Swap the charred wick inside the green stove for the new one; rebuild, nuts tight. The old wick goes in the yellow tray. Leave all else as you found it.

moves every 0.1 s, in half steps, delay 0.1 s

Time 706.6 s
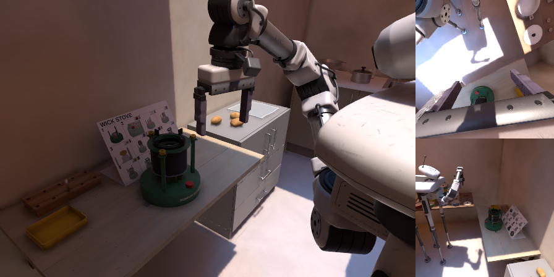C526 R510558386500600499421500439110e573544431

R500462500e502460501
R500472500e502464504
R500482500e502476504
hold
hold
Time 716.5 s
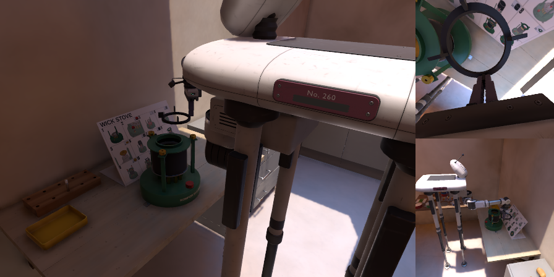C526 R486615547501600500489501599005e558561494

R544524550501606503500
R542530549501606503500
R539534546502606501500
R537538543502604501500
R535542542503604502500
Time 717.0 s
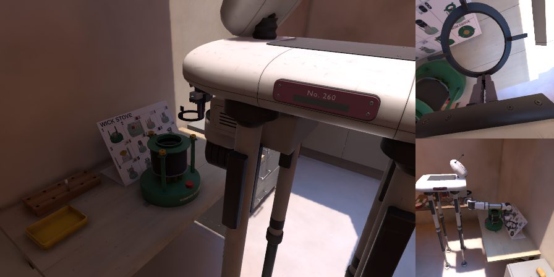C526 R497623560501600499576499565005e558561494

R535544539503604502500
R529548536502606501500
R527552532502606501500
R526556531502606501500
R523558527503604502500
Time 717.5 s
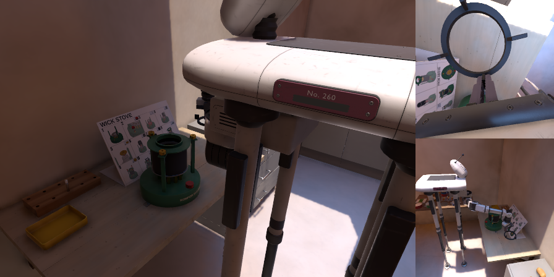C526 R506637570501600499597499475005e556565496

R521562523503604499500
R518562521503606499500
R514564516503606499500
R512566515503606499500
R511578512501604498500
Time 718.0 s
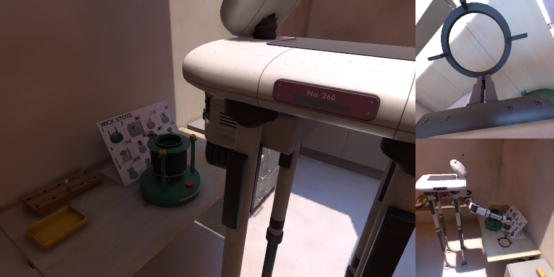C526 R510654575500600499534500406005e554571499

R510586511501596498500
R506586506501568498500
R503578502501536498500
R502556501
R500534500501502498500
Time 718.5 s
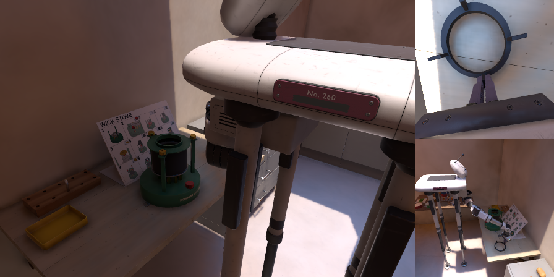C526 R512676577500600500474500404005e550581503

R502514501
hold
hold
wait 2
R500500500500502500515
hold
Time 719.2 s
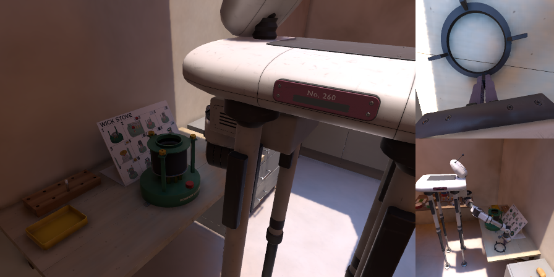C526 R512679577500600500473500404005e550584503

hold
hold
hold
hold
R500490500
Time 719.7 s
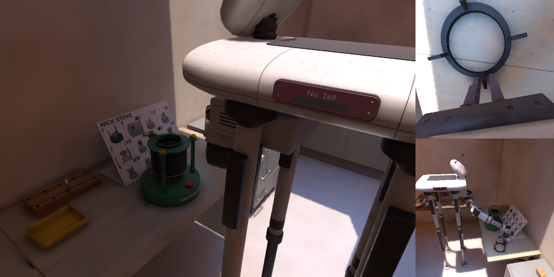C526 R512679577500600500473500404020e550584503

R500470500
R499442497500498500516
R497416491500496500500
R489398476500492500500
R479388458500486500500
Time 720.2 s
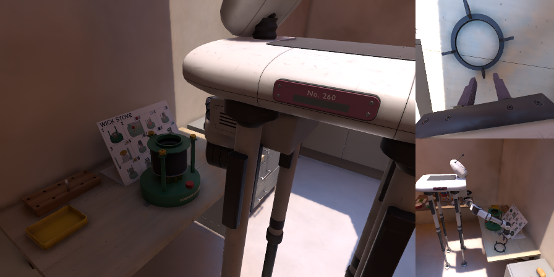C526 R511665576500600500474500403036e551577502

R471390438500480500500
R464398422500476500500e539436458
R459408412498474499500e548470462
R457416408498474499500e549494467
R453424403497476501500e543504473
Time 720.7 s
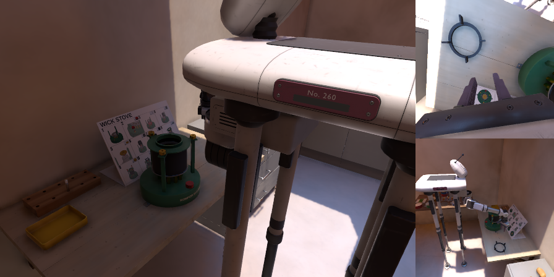C526 R503638557501600501494501400036e560559492

R452430398497476501500e532498476
R449434394497474501500e526502481
R448440393500474500500e518500487
R449446391500476500500e508488488
R446450387497476501500e500490496
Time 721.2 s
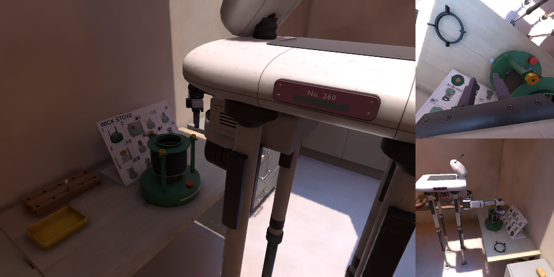C526 R490620530500600501516501401036e569559486

R445454386497476501500e493506507
R443460385497476501500e485500512
R442466382497474501500e474484512
R441470381497474501500e465474513
R442480380499476502500e456498529
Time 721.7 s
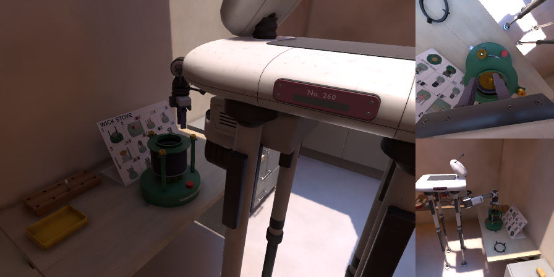C526 R476609501500600501538501407036e566556487

R442490380499478502500e441512540
R448508393497482501500e437506538
R458526414497488501500e442496527
R471538441497494501500e459500519
R487542473
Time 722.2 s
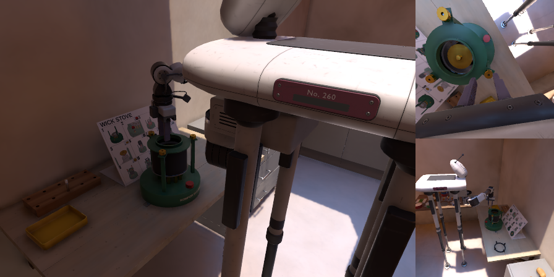C526 R464611474500600501552501414036e552554494

R495532492
hold
R498504499
R500500500
hold
hold
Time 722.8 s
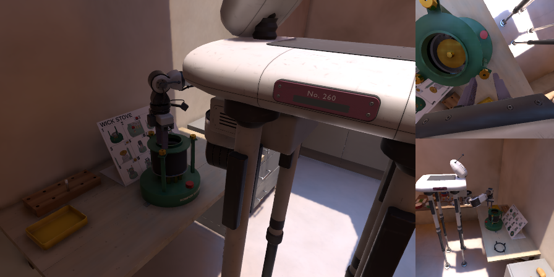C526 R463616472500600500552500415036e550555496

R497520501
R497540501
R499544502
R499534502
R500518500
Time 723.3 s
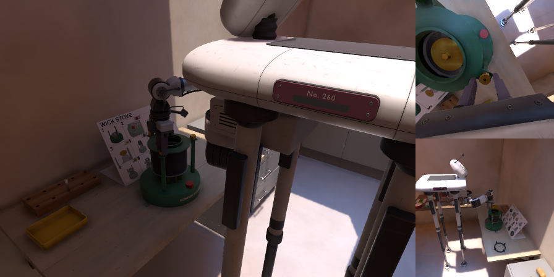C526 R462623472500600500552500415036e549557497

hold
hold
R500500500502500501464
hold
hold
hold
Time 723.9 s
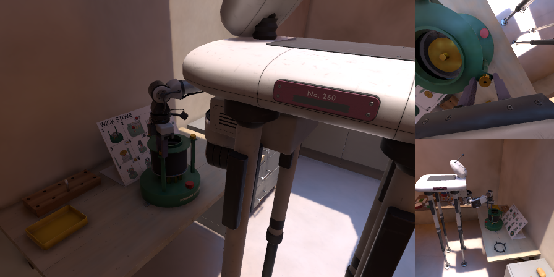C526 R462625472500600501552501415031e549558497

hold
hold
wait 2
R499500502500450500500e497528512
R499500502501400498500
R499500502501376498500
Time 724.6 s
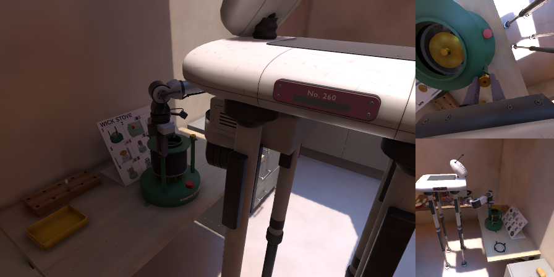C526 R462625472500600500570500429023e549560498

R499500502501376498500e493554519
R499500502501376498500
R499500502501376498500
R499500502501376498500
R499500502501376498500e485546512
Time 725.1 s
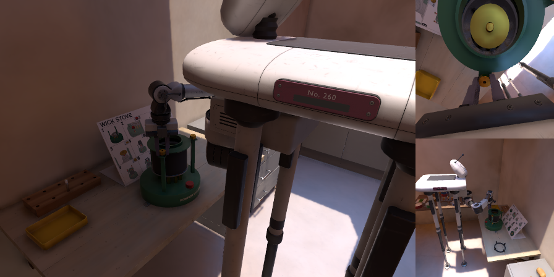C526 R463625472500600500595500531023e547573503

R499500502501374498500e490520505
R499500502501374498500e496506502
R497500501501376498500e497494501
R497500501501376498500e497494501
R497500501501376498500
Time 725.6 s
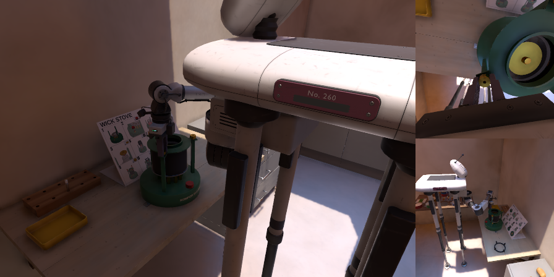C526 R463625472500600500514500599023e546579504

R497500501500376500500e496498500
R497500501500376500500e500498500
R497500501500376500500e498494499
R497500501500376500500e498496499
R498500499500376500500e500500500
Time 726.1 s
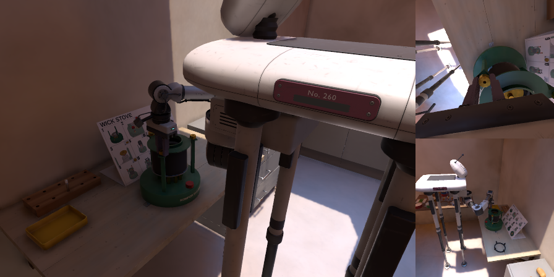C526 R463625472500600500417500556023e546579504

R498500499501376498500e497496501
R498500499501376498500
R498500499501376498500e499498502
R498500499501376498500e497496501
R498500499501376498500e496492500
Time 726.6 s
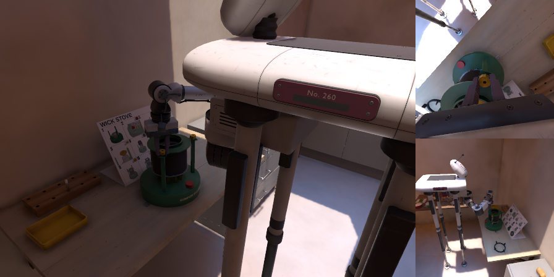C526 R462625472500600500413500450023e546580504

R500500500501376498500e498494499
R500500500501376498500
R500500500501384498510
R500500500501426498509
R500500500501470498500
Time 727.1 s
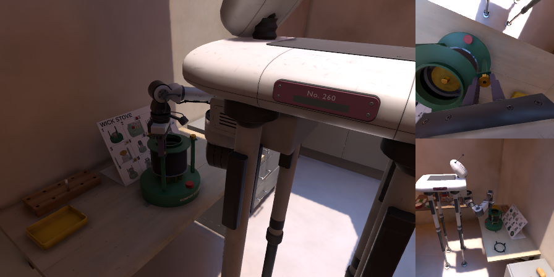C526 R462624472500600500501500400023e545583505

hold
hold
hold
hold
hold
R500500500500550500500e508474495
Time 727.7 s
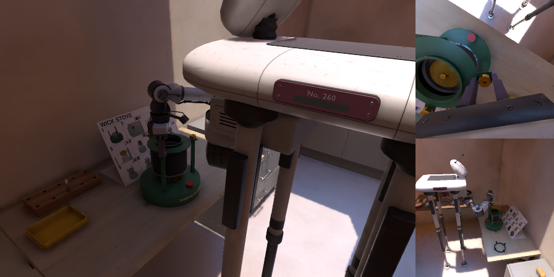C526 R462624472500600500507500400032e544583505

R500500500502600501500
R500500500502624501500
R500500500499624502500
R500500500499624502500
R500500500499624502500
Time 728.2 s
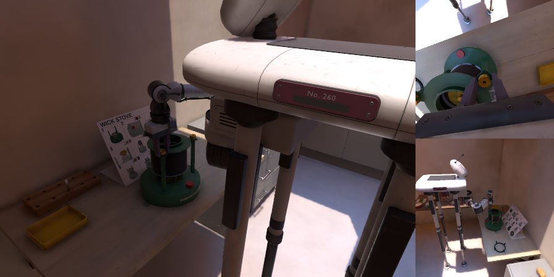C526 R462625472500600500426500433032e546574503

R501500498499624502500
R500500500499624502500
R500500500500624500500
R500500500500624500500e501472491
R500500500502624501500e504480493
